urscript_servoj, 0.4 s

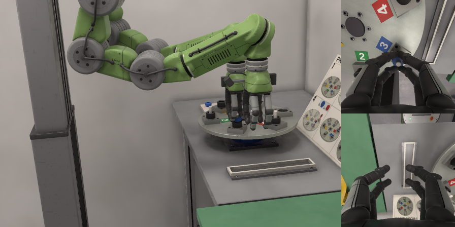R joints 12 -19 79 55 116 152 13, 474 -284 182, 0 0 -100, -1 100 0, 34, tips 19 -25 146, 18 25 146, -18 24 147, -18 -25 147. L joints -36 5 50 53 127 139 -104, 468 -81 132, 0 0 -100, 6 -100 0, 0, tips 19 5 147, 18 -8 147, -18 -5 147, -18 7 147. Torso joints 818. Base. Camera 111 -1532 645, 9 94 -31, 99 -12 -6
servoj([0.2147, -0.3265, 1.3708, 0.9520, 2.0267, 2.6611, 0.2317]) # right
rq_move(187) # right
set_thumb([0.019, -0.025, 0.146]) # right
set_index([0.018, 0.025, 0.146]) # right
set_middle([-0.018, 0.024, 0.147]) # right
set_ring([-0.018, -0.025, 0.147]) # right
servoj([-0.6226, 0.0955, 0.8735, 0.9260, 2.2096, 2.4320, -1.8232]) # left
rq_move(255) # left
set_thumb([0.019, 0.005, 0.147]) # left
set_index([0.018, -0.008, 0.147]) # left
set_middle([-0.018, -0.005, 0.147]) # left
set_ring([-0.018, 0.007, 0.147]) # left
set_torso([0.818])
set_base([0.000, 0.000, 0.0000])

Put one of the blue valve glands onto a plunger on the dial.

servoj([0.2146, -0.3252, 1.3707, 0.9509, 2.0264, 2.6613, 0.2316]) # right
set_index([0.018, 0.026, 0.147]) # right
set_middle([-0.018, 0.025, 0.147]) # right
set_ring([-0.018, -0.024, 0.147]) # right
servoj([-0.6220, 0.0949, 0.8696, 0.9277, 2.2127, 2.4273, -1.8205]) # left
rq_move(250) # left
set_thumb([0.018, 0.013, 0.146]) # left
set_index([0.018, -0.013, 0.146]) # left
set_middle([-0.018, -0.012, 0.146]) # left
set_ring([-0.018, 0.013, 0.145]) # left
